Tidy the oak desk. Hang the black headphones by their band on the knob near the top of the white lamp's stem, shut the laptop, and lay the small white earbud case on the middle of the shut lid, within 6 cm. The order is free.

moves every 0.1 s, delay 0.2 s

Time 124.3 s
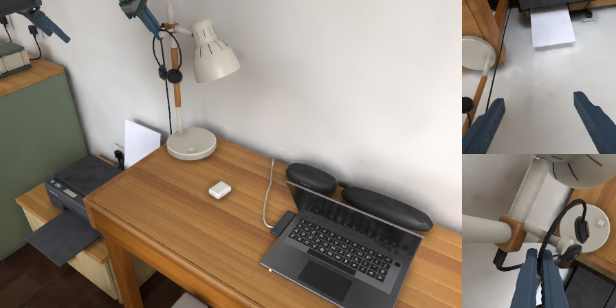C536 R447600525540585534478545413005e411546481 L373598520536582545422500562080e336546472

R499499500500500500518
hold
hold
hold
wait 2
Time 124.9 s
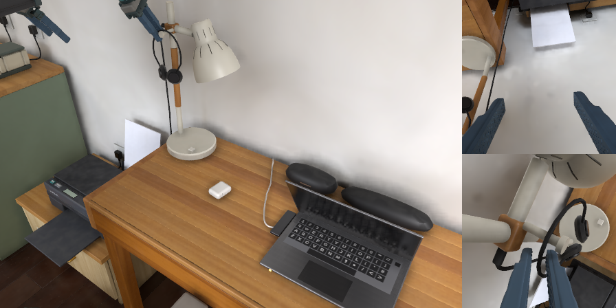C536 R447600525540585534478544413022e411546481 L373598520536582545422500562080e336546472

hold
hold
hold
hold
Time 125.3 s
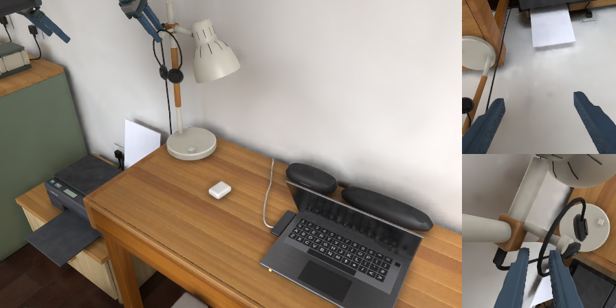C536 R447600525540585534478545413023e411546481 L373598520536582545422500562080e336546472

R496491495504501495500
R492484491508501491500
R488482486509502491500
R487483483509504494500
